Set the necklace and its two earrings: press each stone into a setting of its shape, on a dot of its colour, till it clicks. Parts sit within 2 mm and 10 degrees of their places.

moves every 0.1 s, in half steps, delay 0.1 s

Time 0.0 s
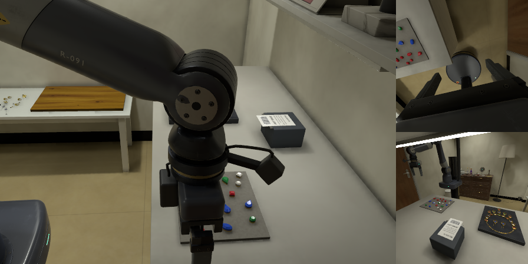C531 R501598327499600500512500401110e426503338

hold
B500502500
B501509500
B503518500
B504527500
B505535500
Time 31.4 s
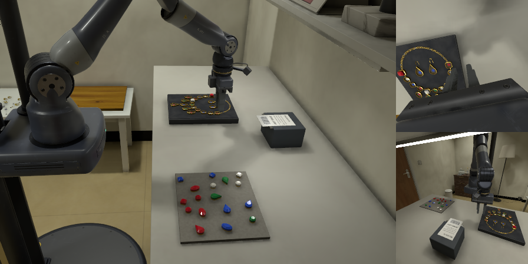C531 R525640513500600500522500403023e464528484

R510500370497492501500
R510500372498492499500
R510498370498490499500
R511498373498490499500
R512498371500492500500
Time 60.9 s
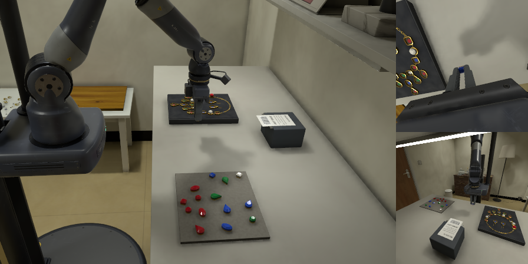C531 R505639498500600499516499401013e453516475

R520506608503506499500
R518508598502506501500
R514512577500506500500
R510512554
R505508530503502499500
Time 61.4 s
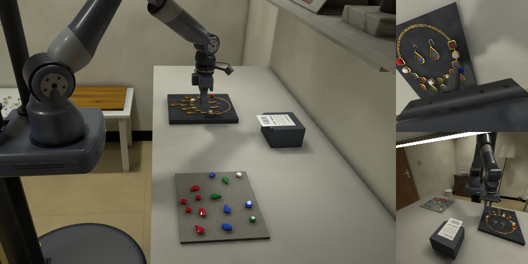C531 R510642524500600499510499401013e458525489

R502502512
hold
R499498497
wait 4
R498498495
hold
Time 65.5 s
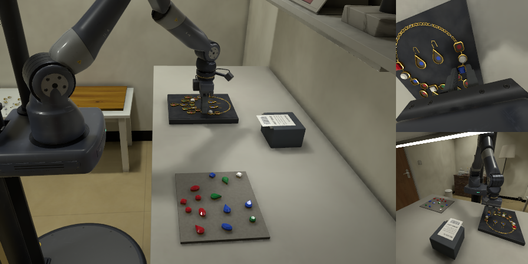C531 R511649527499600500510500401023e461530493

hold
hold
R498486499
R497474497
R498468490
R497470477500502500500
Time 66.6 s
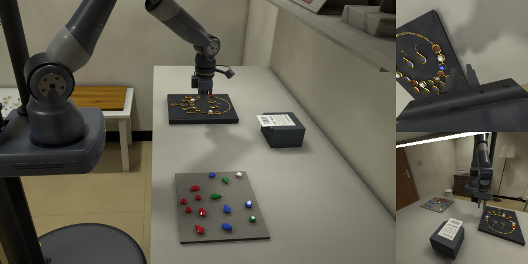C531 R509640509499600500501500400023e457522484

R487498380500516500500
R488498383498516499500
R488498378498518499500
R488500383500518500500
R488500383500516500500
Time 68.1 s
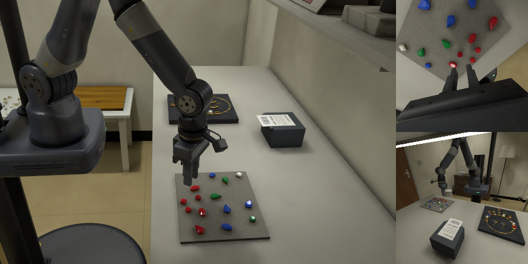C531 R500642412499600501455500411023e452516435

R493532443498508499500
R497526466500504500500
R500514485
hold
hold
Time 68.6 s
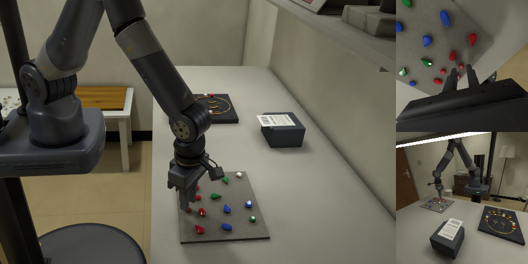C531 R499649401500600501450501413023e456522426

hold
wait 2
R498498504
hold
R499500502
hold
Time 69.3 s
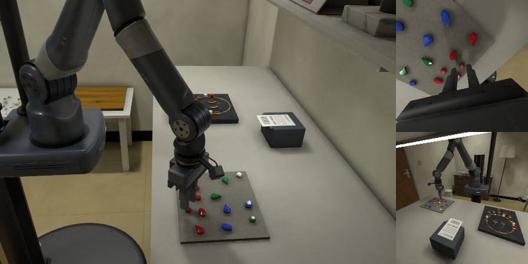C531 R499649401500600501451500413023e455521426

hold
R500512500498502499500
R501524498
R500522500
R500510500
R498504499
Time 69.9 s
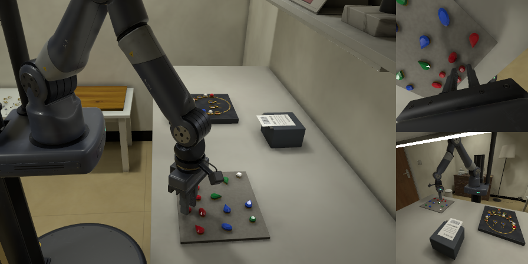C531 R499652401500600500450500414023e458524425

hold
hold
R499498502500500500476
hold
hold
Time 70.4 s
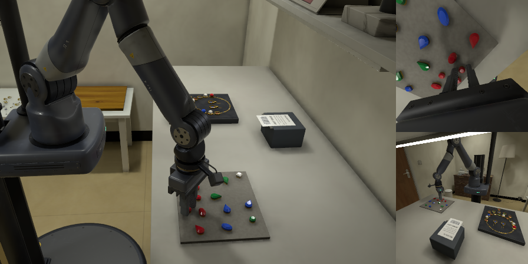C531 R499653401500600500450500414018e458524425

hold
hold
hold
R498482499
R499464502
R499456508
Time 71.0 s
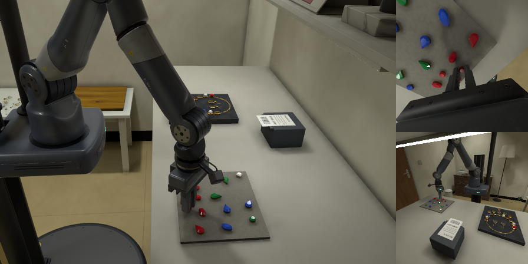C531 R499650401500600500450500413014e457523425

R501458520
R501462544500502500500
R501470570
R504480595502504501500
R505488614502504501500
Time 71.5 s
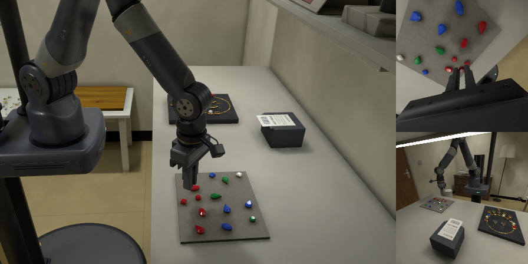C531 R500641413500600500449500414014e452516433

R506494622502504501500
R506498622503504499500
R505500623503504499500
R504500623503504499500
R505498623502506501500
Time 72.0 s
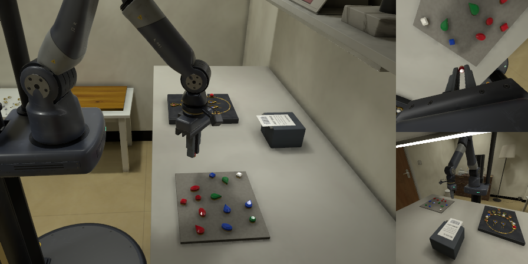C531 R501640446500600500445500416014e451513449

R506498622
R508500622503504499500
R505500623503504499500
R504500621503504499500
R507500620503506499500
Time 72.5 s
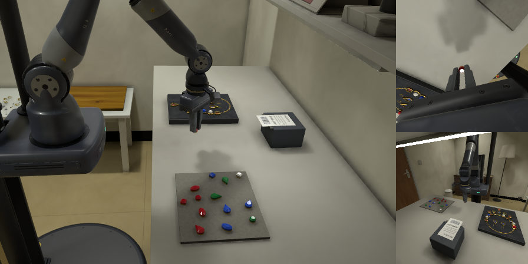C531 R503640479500600500442500419014e452514466

R507500624
R506500622502504501500
R505500619502504501500
R506504617502504501500
R505510604503504499500
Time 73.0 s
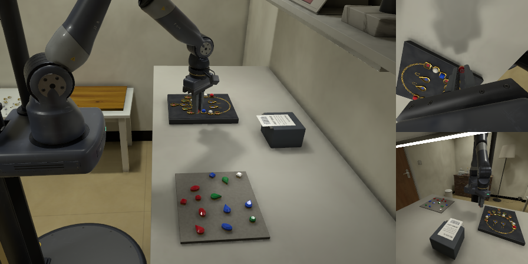C531 R505640513500600500438500421014e454519482

R504512586
R502510559500502500500
R502508533500502500500
R501504513
hold
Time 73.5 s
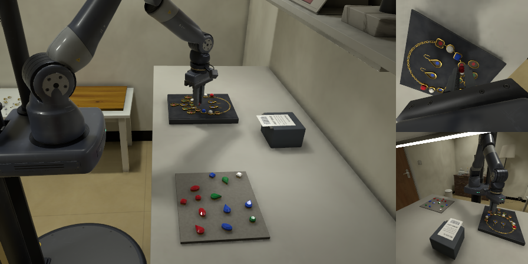C531 R505643531500600500437500423014e456526493

hold
R499498497
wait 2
R500498496
R498498495
hold
R499498497
hold
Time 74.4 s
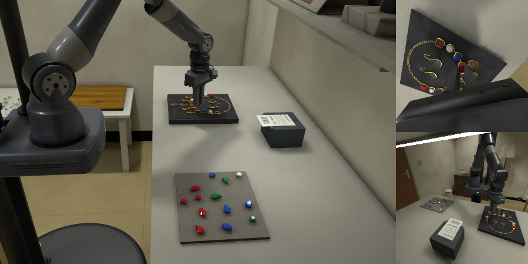C531 R505643530500600501437500423014e456526494

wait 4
R498510499
R498520499
R498520499
R499512497
R499506497
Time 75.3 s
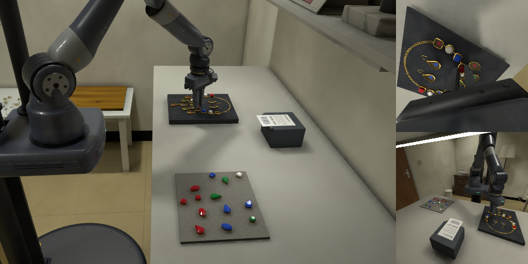C531 R505647531500600501437500423014e457527495

R499504497
R499504497
R499504497
R499506497
R499510497
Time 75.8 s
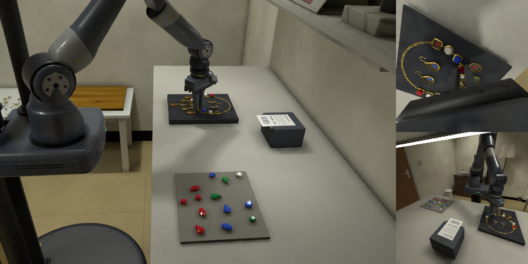C531 R505648531500600501437500423014e458528495

R499516497
R499518497
R499512497
R499504497
R499498497
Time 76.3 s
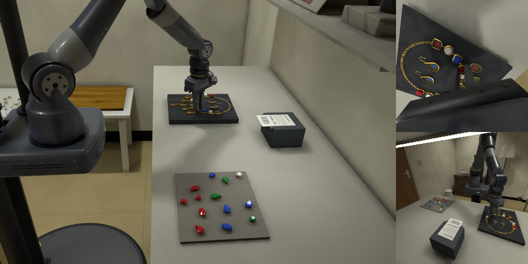C531 R505649531500600501437501423014e458529495

R499492497
hold
hold
R499494497
R499496497
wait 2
R499498497500500500510
R499498497500500500509
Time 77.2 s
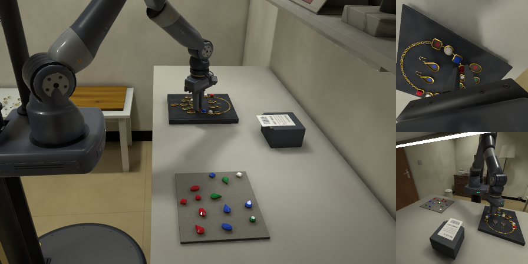C531 R505649531500600501437500423014e458528495

hold
R498498499
hold
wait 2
R499486497
R499476497
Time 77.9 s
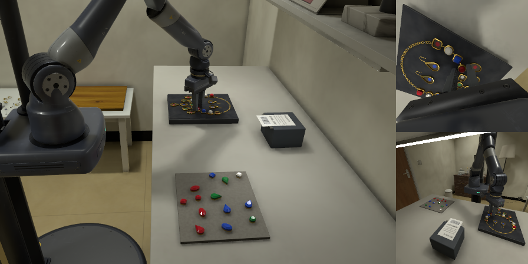C531 R505648531500600501437500423023e458528495

R502470490
R504470480
R510474459500498500500
R518480436
R526486411500498500500
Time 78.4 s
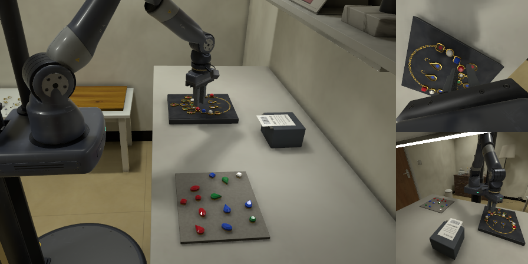C531 R507642526500600501437500422023e456524491

R531490394500498500500
R533494388500496500500
R534498386
R533500388498498499500
R534500386498496499500
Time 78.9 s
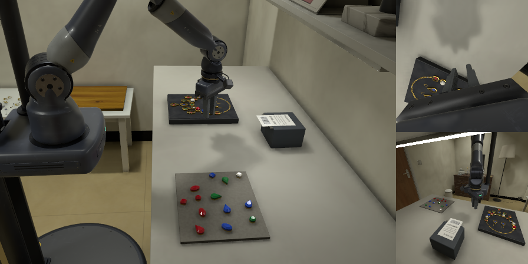C531 R515640499499600501439501421023e459521477

R532498390
R533498388498498499500
R534498391498496499500
R533500388
R532508390500498500500
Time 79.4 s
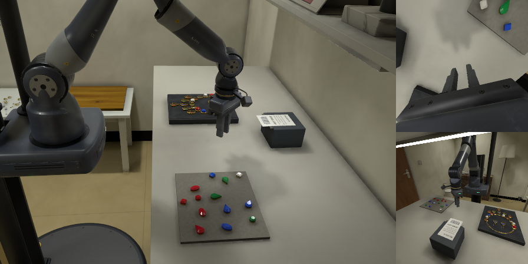C531 R525639468500600501442500419023e464522462

R532516390500498500500
R528526406498498499500
R524532421498498499500
R516530446498498499500
R508524469
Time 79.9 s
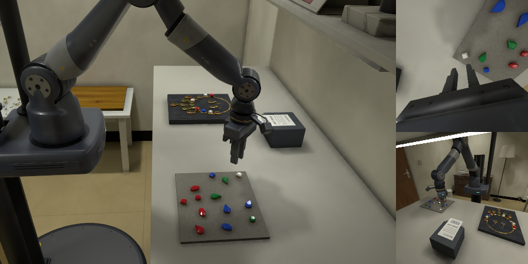C531 R534645441499600501443500418023e471529448

R503512488
hold
R498500499
hold
hold
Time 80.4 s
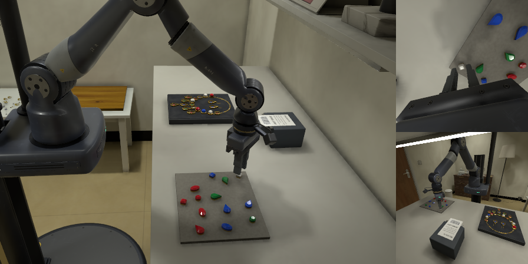C531 R535649437500600500444500417023e473532446

hold
R497498501
R497498503
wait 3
R500512500
R500524500500498500500
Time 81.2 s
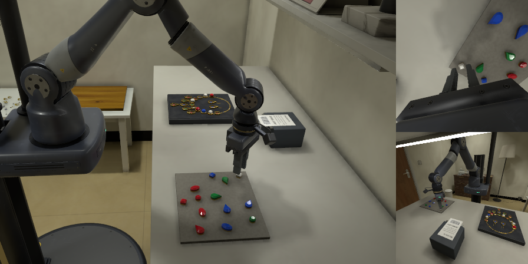C531 R535649438500600500444500417023e473532446

R497522501
R497510501
hold
hold
R498498499500500500477
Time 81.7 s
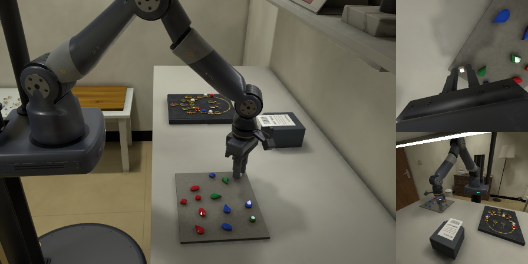C531 R535653438500600500444500417023e475534446

hold
hold
hold
hold
hold
R498480499
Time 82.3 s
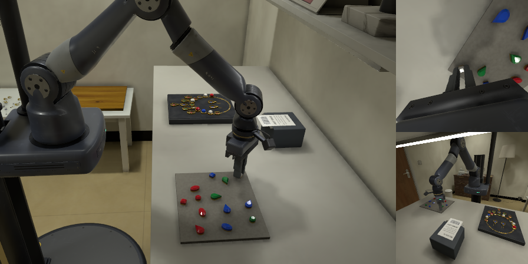C531 R535653438499600500444500417013e475534446

R497464501
R497454507501502498500
R492456518502506501500
R485460541502512501500
R475470565500516500500
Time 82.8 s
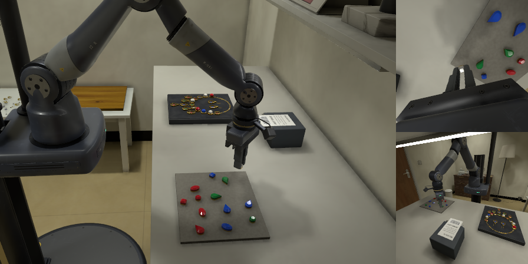C531 R534644440500600501443500418013e471529447

R467480590500522500500
R461486610500528500500
R460494613500530500500
R460498613502530501500
R460498618503530499500
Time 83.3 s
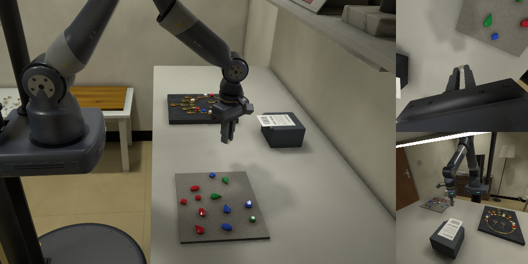C531 R526640465500600500426500433013e464522460

R460498618503530499500
R459498615502530501500
R460500613502530501500
R460500613502530501500
R459500615502530501500
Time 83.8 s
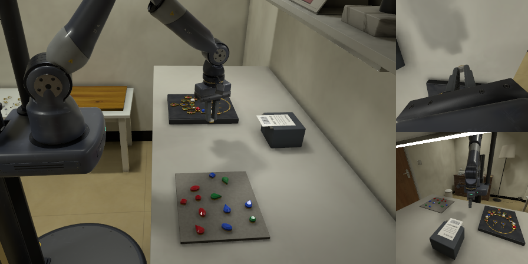C531 R515640497500600500410500456013e459520476

R459502615502530501500
R461504611503530499500
R465508600503526499500
R470510583502522501500
R480510554502516501500
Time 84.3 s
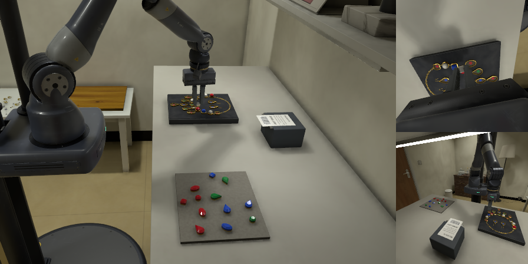C531 R504641528501600500402501482013e454523491

R489508532500508500500
R495504513500504500500
hold
hold
hold
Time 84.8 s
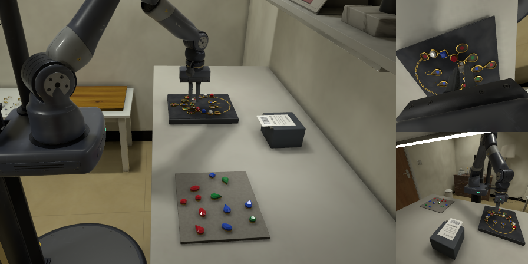C531 R501643536500600500400500491013e454526497

hold
hold
R500498496
hold
R500498496
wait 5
R498510499
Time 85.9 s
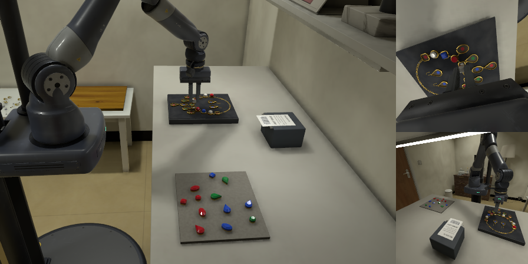C531 R502643536500600500400500490013e454526496

R498520499500498500500
R498520499
R498512499
R499506497
R499504497
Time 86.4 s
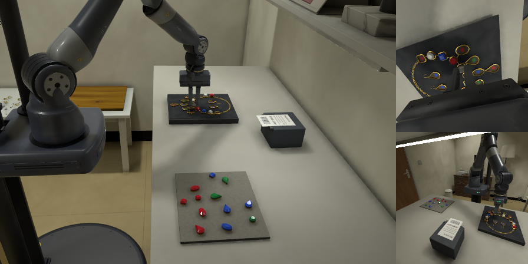C531 R502647536500600500401500490013e455528498

R499504497
R499504497
R499506497
R499510497
R499516497
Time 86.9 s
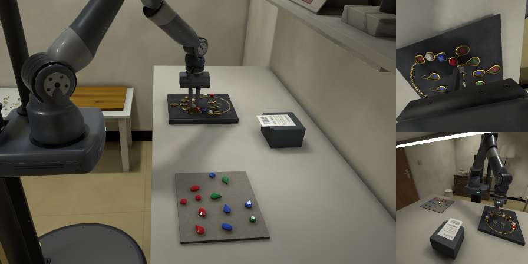C531 R502648536500600500401500490013e456528498

R499518497
R499512497
R499504497
R499498497
R499492497
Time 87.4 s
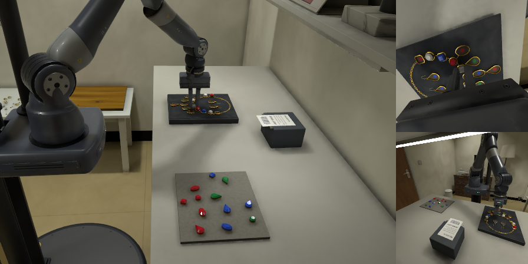C531 R502648536500600500401500490013e456529498

R499492497500500500500
hold
hold
R499494497
R499496497
R499498497
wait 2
R499498497500500500510
hold
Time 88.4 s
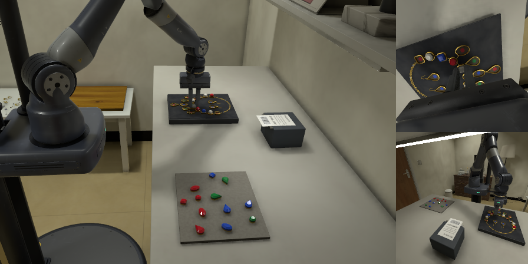C531 R502648536500600500401500490013e456529498

hold
hold
hold
hold
R499486497
R499474497
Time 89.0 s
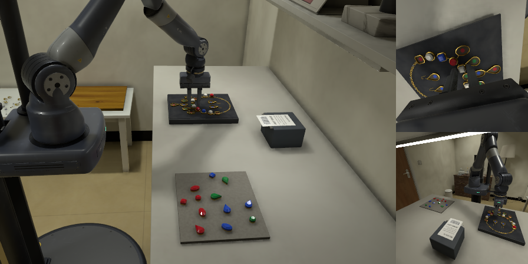C531 R502648536500600500401500490023e456529498

R500470489
R503472477
R509474456
R516480431500498500500
R524486404
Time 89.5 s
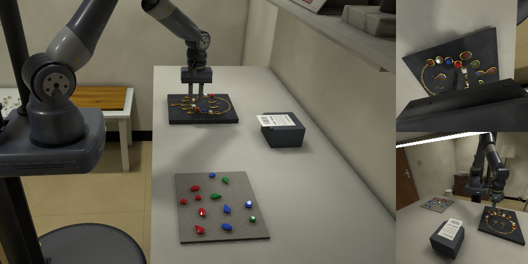C531 R503641529500600500401500489023e454524493

R528492386500498500500
R529496378
R531498378498498499500
R531498378498496499500
R530498376
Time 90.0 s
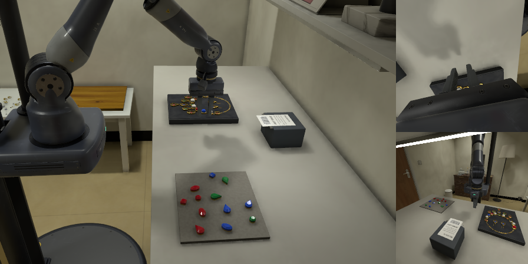C531 R512640498500600500401500487023e457519478

R528498380
R529500378498498499500
R530500380498496499500
R530498380
R531498378
